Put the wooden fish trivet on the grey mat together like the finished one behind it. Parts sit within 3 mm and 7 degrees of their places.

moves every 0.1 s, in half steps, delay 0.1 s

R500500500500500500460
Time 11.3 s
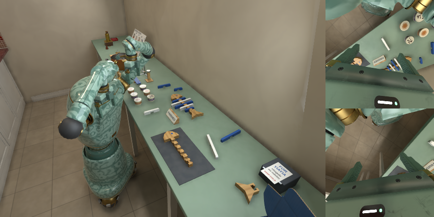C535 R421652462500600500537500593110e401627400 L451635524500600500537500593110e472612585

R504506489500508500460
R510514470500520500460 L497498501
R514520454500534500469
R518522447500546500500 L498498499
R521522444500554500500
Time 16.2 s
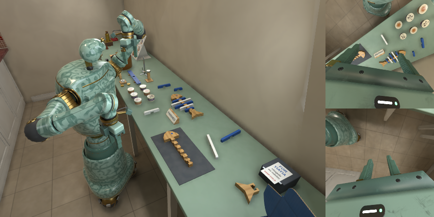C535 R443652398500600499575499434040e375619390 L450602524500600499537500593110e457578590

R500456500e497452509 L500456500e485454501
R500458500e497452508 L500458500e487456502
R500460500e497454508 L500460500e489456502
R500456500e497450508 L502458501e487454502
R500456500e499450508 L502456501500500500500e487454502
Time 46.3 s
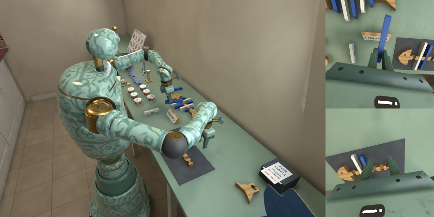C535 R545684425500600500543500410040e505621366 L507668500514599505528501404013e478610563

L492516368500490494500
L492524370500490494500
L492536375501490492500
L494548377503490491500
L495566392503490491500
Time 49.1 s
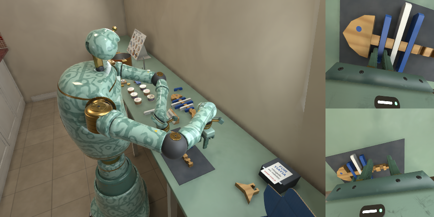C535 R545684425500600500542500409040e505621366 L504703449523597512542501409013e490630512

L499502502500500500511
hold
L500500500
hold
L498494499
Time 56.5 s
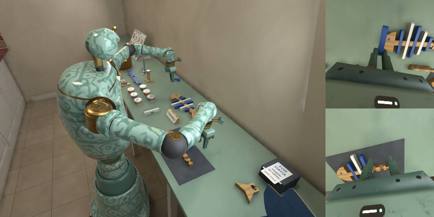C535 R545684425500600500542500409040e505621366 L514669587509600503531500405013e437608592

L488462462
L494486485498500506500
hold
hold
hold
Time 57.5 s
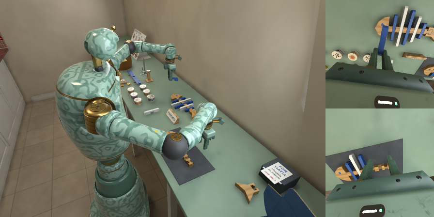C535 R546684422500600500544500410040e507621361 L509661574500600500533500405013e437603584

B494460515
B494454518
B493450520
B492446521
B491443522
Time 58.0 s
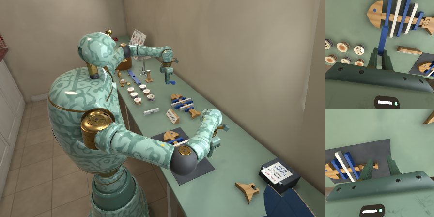C535 R548684407500600500549500413040e514621343 L502661557500600500538500408013e430603561

B492441523
B492441523
B492441523
B492443522
B492446521
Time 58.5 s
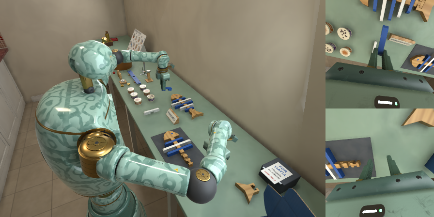C535 R553684390500600500556500417040e522621325 L496661535500600500545500411013e424603537

B492450519
B493454518
B494461515
B495467513
B496473510
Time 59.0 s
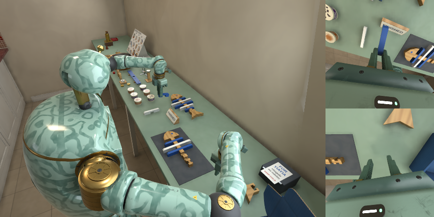C535 R559684373500600500562500421040e533621305 L491661514500600500552501414013e419603509

B497481508
B498489504
hold
hold
hold
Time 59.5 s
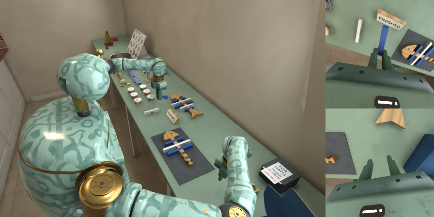C535 R560684368500600500563500422040e536621301 L490661508500600500553500415013e418603503

hold
hold
R524500504507508492528
R556502511512516483500
R588502515518524472500
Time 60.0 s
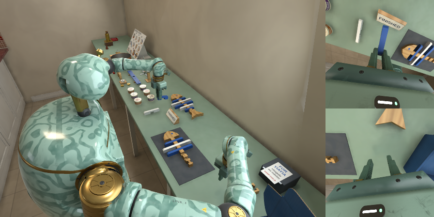C535 R564684369504600503560500420060e535622301 L490661508500600500553500415013e418603503

R610500519522530465500
R623502519522534461500
R621504516519532462500
R595512514515526467500
R564522509511518474500
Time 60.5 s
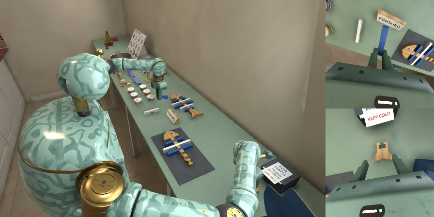C535 R589685373532594514540500408068e535626304 L490661508500600500553500415013e418603503

R532520505506510483500
R511512499
hold
hold
R500500500
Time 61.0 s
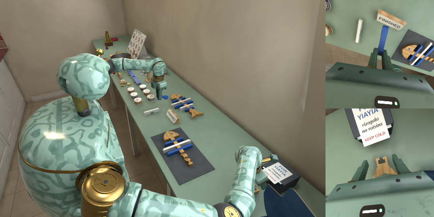C535 R598689375545588515532500405068e535631307 L490661508500600500553500415013e418603503

hold
R498504499
R496528499
R497552497
R499552497
R499538497
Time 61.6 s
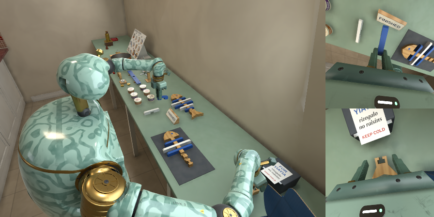C535 R598695374545588515532500405068e534633307 L490661508500600500553500415013e418603503

R498530499
R498528499
R500524500
R500520500
R500510500
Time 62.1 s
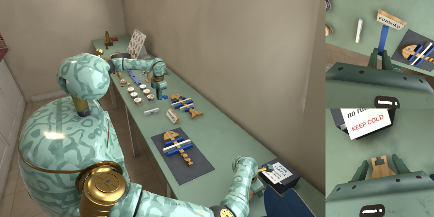C535 R598704374544588515532500405068e533638309 L490661508500600500553500415013e418603503

hold
hold
R498498499500500500460
hold
hold
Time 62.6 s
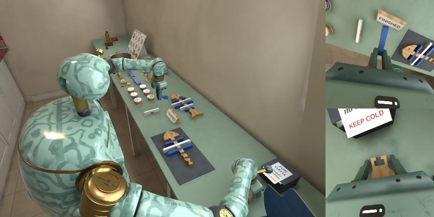C535 R598705374544588515532500405041e532639309 L490661508500600500553500415013e418603503

hold
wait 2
R496472501500498500500
R490444505500496500500
R474434514500484500500
R456444523500472500500
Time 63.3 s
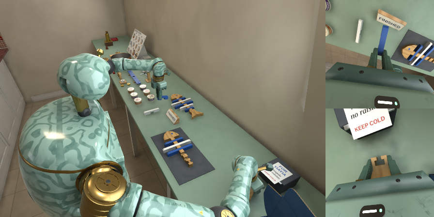C535 R596698375544588516534500406042e534634306 L490661508499600500553500415013e418603503

R442456533500458500500
R432466538500448500500
R422476543500442500500
R414480549500440500500
R408484551499440502500
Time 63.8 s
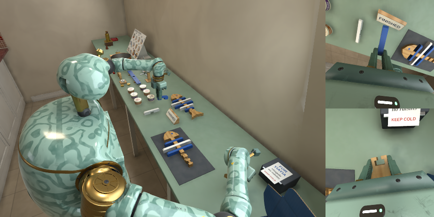C535 R582689383536588531566500425042e534631301 L490661508499600500553500415013e418603503

R404486552499440502500
R400488552500438500500
R400492552502440501500
R403498549501440503500
R406502546499440502500
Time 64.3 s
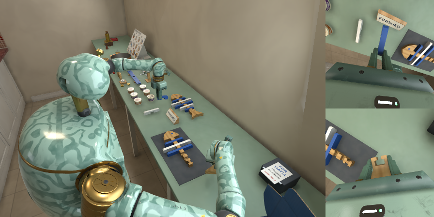C535 R557686396515588545595499469042e534630302 L490661508500600500553500415013e418603503

R414506542500440500500
R419508538502442501500
R430514531502444501500
R443518523500450500500
R458528517500462500500
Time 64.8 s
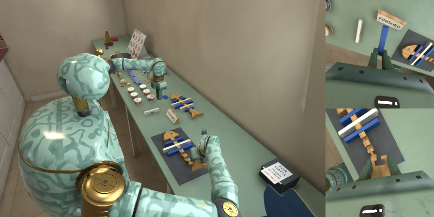C535 R535688407490588546598500521042e535631310 L490661508500600500553500415013e418603503

R473534512500474500500
R485528506500486500500
R496516501
hold
hold
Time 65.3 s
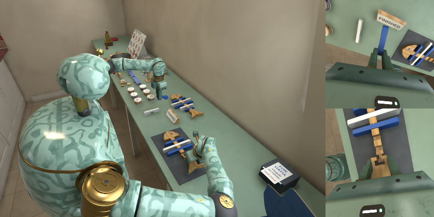C535 R529695410480588543591500542042e534634315 L490661508500600500553500415013e418603503

hold
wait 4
R498506506499498502500
R497512509
R497512508
R499508502
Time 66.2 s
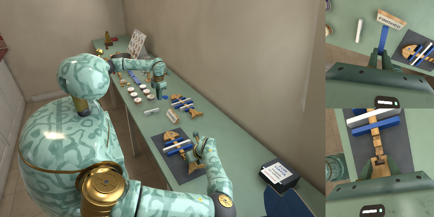C535 R529696411479588542591501542042e534635317 L490661508500600500553500415013e418603503

R498506499
R498508499
R500512500
R501512498
hold
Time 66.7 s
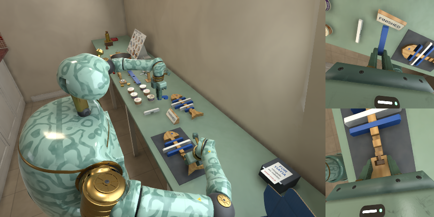C535 R529699411479588542591501542042e533637317 L490661508500600500553500415013e418603503

R498502499
R498500499
hold
R500500500
R500508500
R498516499
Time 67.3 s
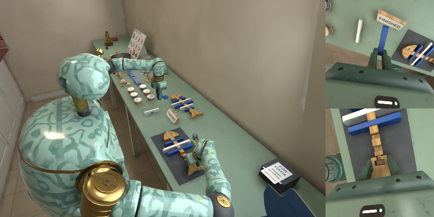C535 R529700411479588542591501542042e533637317 L490661508500600500553500415013e418603503

R498520499
R500516500
R501510498
R501506498500500500516
hold
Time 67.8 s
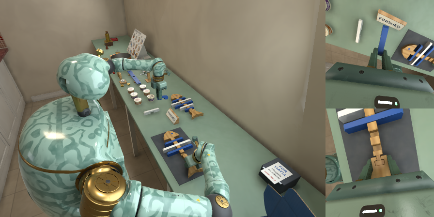C535 R529704411479588542591501542042e532639318 L490661508500600500553500415013e418603503

hold
hold
R498492499 L499500496
R498466499 L507506473501500498500
R501438492498500499500 L516516446501502496500
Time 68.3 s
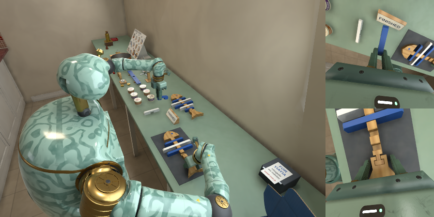C535 R529704411479588542591501542058e532639318 L490661508500600500553500415013e418603503

R507414467489500494500 L526522418504504493500
R514402439480500491482 L531526398505504491500
R520402416474500489500 L535526387505506491500
R524408400470500488500 L536524383503506491500
R528416389465500484500 L537522381503504491500
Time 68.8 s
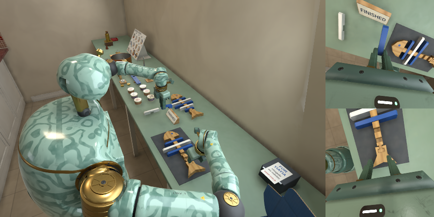C535 R532681397486595530591500542040e537619308 L498668484506600505550501413013e427606502

R528422387462500483500 L537522381503504491500
R526428401463500485500 L535524381503504491500e579508472
R520438422468500487500 L537526381503504491500e586508464
R511462455482500492500 L536528383503504492500
R504486482 L536532383503506492500
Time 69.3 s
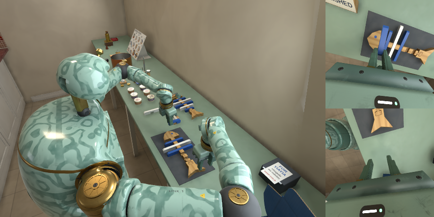C535 R538664375499600504591500541040e535602301 L507674456513599508548501412013e444608496

L535534385501506492500
L535538387501504490500
R498498499 L534544395503504491500
L530550407503504491500
L522552431503504492500
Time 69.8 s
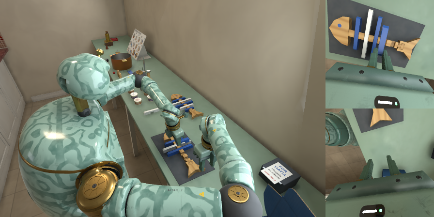C535 R539662372500600500591500541040e535600301 L517685424520597510543500410013e470617477

L512548460
L506536483
L501520496501500498500
hold
hold
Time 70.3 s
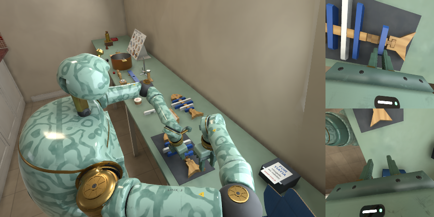C535 R539662373500600500591500541040e535600301 L519694416523597511542500409013e473623471

hold
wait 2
L499508502500502500500
L499516502
L497520501501502503500
L498522499
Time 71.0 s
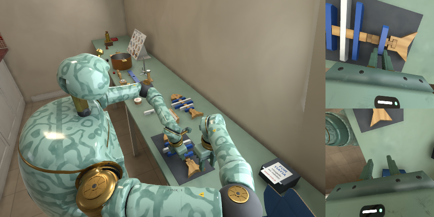C535 R539662372500600501591500541040e535600301 L519697416523597511542500409013e473624471

L498520499500500500500
L500516500
L499514502
L498514499
L498512499
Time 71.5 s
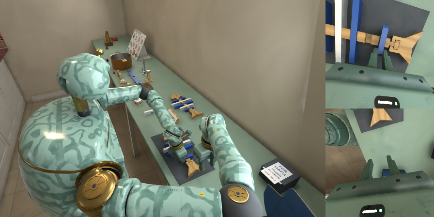C535 R539662372500600501591500541040e535600301 L519702417523597511541501409013e473627471

L500508500
L500504500
hold
hold
L498502499500500500511
